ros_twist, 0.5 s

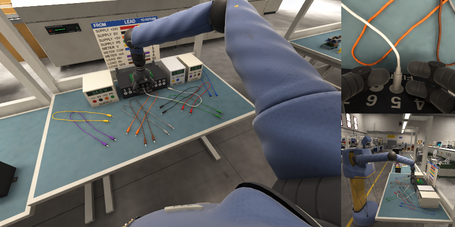R 903 -36 51, 7 0 -100, -19 98 -1, 23, tips 0 -23 159, 15 22 160, -15 22 160. Base. Head -15 48. Camera 135 -24 644, 64 -17 -75, -26 -97 0

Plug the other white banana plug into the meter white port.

twist: {linear: {x: -0.013, y: -0.107, z: 0.087}, angular: {x: -0.05, y: -0.01, z: 0.06}}
gripper: {position: 0.023}
thumb: {thumb_x: 0.000, thumb_y: 0.000, thumb_z: 0.000}
index: {index_x: 0.000, index_y: 0.000, index_z: 0.000}
middle: {middle_x: 0.000, middle_y: 0.000, middle_z: 0.000}
cmd_vel: {linear: {x: 0.000, y: 0.000}, angular: {z: -0.002}}
head: {pan: 0.00, tilt: 0.00}
